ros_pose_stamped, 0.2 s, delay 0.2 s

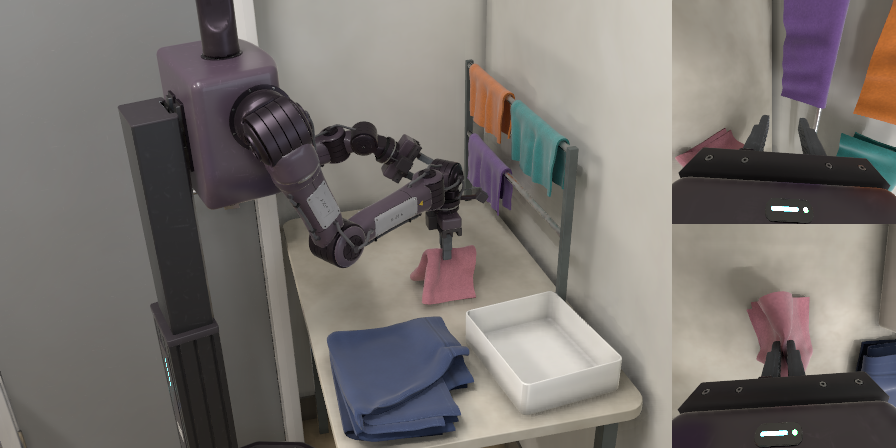R 525 -53 107, 1 -1 -100, -26 -96 0, 8. L 594 123 227, 77 -28 -57, 54 -19 82, 42. Base. Camera -344 -1450 1081, 34 81 -47, 91 -42 -7
right_pose: {position: {x: 0.5251, y: -0.0529, z: 0.1069}, orientation: {x: 0.991, y: -0.133, z: 0.004, w: 0.002}}
right_gripper: {position: 0.0083}
left_pose: {position: {x: 0.5940, y: 0.1227, z: 0.2275}, orientation: {x: 0.723, y: 0.514, z: 0.265, w: 0.379}}
left_gripper: {position: 0.0416}
base: {forward: 0.0000, left: 0.0000, turn_left: 0.000}

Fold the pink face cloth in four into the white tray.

right_pose: {position: {x: 0.5341, y: -0.0719, z: 0.1463}, orientation: {x: 0.992, y: -0.128, z: 0.004, w: 0.003}}
right_gripper: {position: 0.0055}
left_pose: {position: {x: 0.5941, y: 0.1226, z: 0.2273}, orientation: {x: 0.723, y: 0.514, z: 0.265, w: 0.379}}
base: {forward: -0.0002, left: 0.0001, turn_left: 0.000}
